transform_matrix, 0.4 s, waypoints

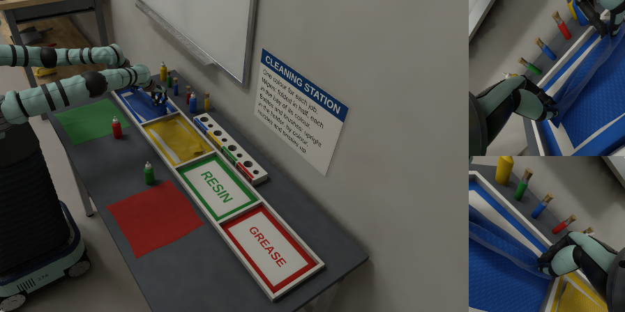R 716 -102 49, -8 6 -100, 100 -4 -8, 1, tips 9 29 105, 18 37 104, 3 49 105. L 691 64 53, -7 0 -100, -100 4 7, 0, tips 13 -26 105, 18 -39 105, 3 -38 106. Base. Camera 95 -1402 1066, 47 56 -68, 80 -60 7
right matrix: 0.041 0.996 -0.076 0.716 0.998 -0.036 0.059 -0.102 0.056 -0.079 -0.995 0.049; gripper: 0.001; thumb: 0.009 0.029 0.105; index: 0.018 0.037 0.104; middle: 0.003 0.049 0.105
left matrix: -0.036 -0.997 -0.074 0.691 -0.999 0.036 0.005 0.064 -0.002 0.074 -0.997 0.053; gripper: 0.000; thumb: 0.013 -0.026 0.105; index: 0.018 -0.039 0.105; middle: 0.003 -0.038 0.106
base: 0.000 0.000 0.000

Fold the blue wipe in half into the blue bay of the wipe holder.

right matrix: 0.040 0.996 -0.085 0.708 0.997 -0.035 0.063 -0.104 0.060 -0.087 -0.994 0.042; gripper: 0.000; thumb: 0.013 0.032 0.104; index: 0.018 0.036 0.103
left matrix: -0.036 -0.996 -0.087 0.678 -0.999 0.036 0.005 0.062 -0.002 0.087 -0.996 0.043; thumb: 0.012 -0.031 0.104; index: 0.018 -0.037 0.104; middle: 0.003 -0.037 0.105
